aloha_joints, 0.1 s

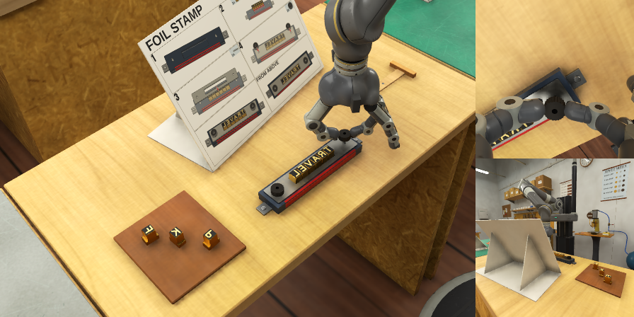R joints 11 67 56 112 119 -61 48, 468 276 44, 0 0 -100, -54 -84 0, 20, tips 0 -23 158, 30 95 176, 0 21 160, -30 95 176. Torso joints 912. Camera -109 920 882, 58 -38 -72, -61 -79 -7
[0.191, 1.170, 0.979, 1.946, 2.081, -1.057, 0.835, 0.13, 0.000, -0.023, 0.158, 0.030, 0.095, 0.176, 0.000, 0.021, 0.160, -0.030, 0.095, 0.176, 0.912]

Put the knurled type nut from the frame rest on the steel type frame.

[0.190, 1.176, 0.975, 1.942, 2.075, -1.054, 0.832, 0.04, 0.000, -0.018, 0.156, 0.030, 0.094, 0.177, 0.000, 0.013, 0.156, -0.030, 0.095, 0.175, 0.912]
